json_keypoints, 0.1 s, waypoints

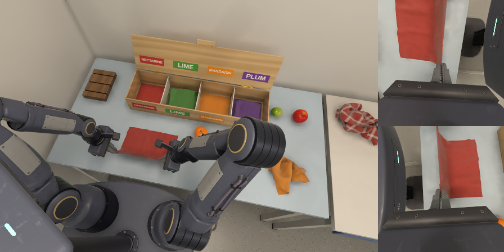R 292 -56 103, 1 50 -86, 100 -1 0, 3. L 294 162 104, 0 -18 -98, -100 2 0, 2. Base. Camera 40 -208 1003, 42 8 -90, 18 -98 0
{"right": {"points": [291.0, -115.9, 206.9, 280.5, -55.5, 103.1, 303.2, -55.7, 103.2]}, "left": {"points": [294.6, 182.9, 221.8, 283.3, 162.0, 103.6, 305.2, 161.6, 103.6]}, "base": [0.0, 0.0, 0.000]}

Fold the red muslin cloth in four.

{"right": {"points": [290.7, -116.1, 207.5, 279.5, -56.2, 103.4, 304.2, -56.3, 103.6]}, "left": {"points": [295.0, 182.3, 222.1, 284.4, 162.0, 103.8, 304.7, 161.9, 103.8]}}
